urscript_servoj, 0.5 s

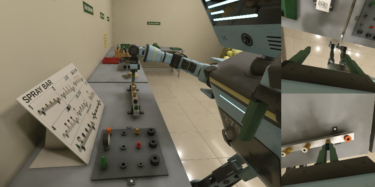R joints 125 78 -84 76 88 -102 -3, 466 -612 964, -1 0 -100, 1 -100 0, 11. L joints 153 56 -74 124 132 -113 79, 316 245 1147, 0 0 -100, 0 -100 0, 110. Torso joints 369. Base. Camera 521 351 1303, -11 -90 -42, -99 10 4
servoj([2.1849, 1.3637, -1.4598, 1.3334, 1.5372, -1.7809, -0.0460]) # right
rq_move(230) # right
servoj([2.6660, 0.9758, -1.2988, 2.1594, 2.3078, -1.9637, 1.3845]) # left
rq_move(0) # left
set_torso([0.369])
set_base([0.000, 0.000, 0.0000])

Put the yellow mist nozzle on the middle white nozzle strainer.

servoj([2.1934, 1.3602, -1.4518, 1.3300, 1.5344, -1.7967, -0.0462]) # right
rq_move(198) # right
set_base([0.000, 0.000, -0.0001])
